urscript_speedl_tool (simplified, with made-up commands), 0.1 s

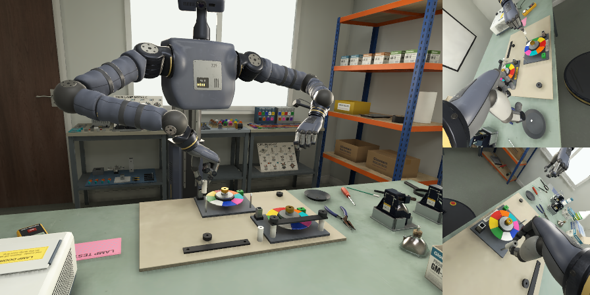R -42 320 828, 0 100 1, 88 0 48, 2, tips 15 35 124, 16 60 125, 7 45 63, -10 42 56, -22 42 51. L 317 257 1015, 0 100 0, 67 0 75, 21, tips 16 -21 106, 17 -70 107, 6 -44 74, -10 -40 66, -21 -39 59. Base. Camera 444, 1 24 97, 100 -3 0

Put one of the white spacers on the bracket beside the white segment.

right: speedl(in_tool([-0.011, 0.004, 0.007, 0.01, 0.02, -0.05]), a=5)
right: rq_move(255)
right: set_thumb([0.000, 0.000, 0.000])
right: set_index([0.000, 0.000, 0.000])
right: set_middle([0.000, 0.000, 0.000])
right: set_ring([0.000, 0.000, 0.000])
right: set_little([0.000, 0.000, 0.000])
left: speedl(in_tool([0.000, 0.000, 0.000, 0.00, 0.00, 0.00]), a=5)
left: rq_move(201)
left: set_thumb([-0.003, 0.029, -0.002])
left: set_index([0.006, 0.019, -0.005])
left: set_middle([0.000, -0.010, 0.005])
left: set_ring([0.000, 0.000, 0.000])
left: set_little([0.000, 0.000, 0.000])
set_base([0.000, 0.000, 0.00])
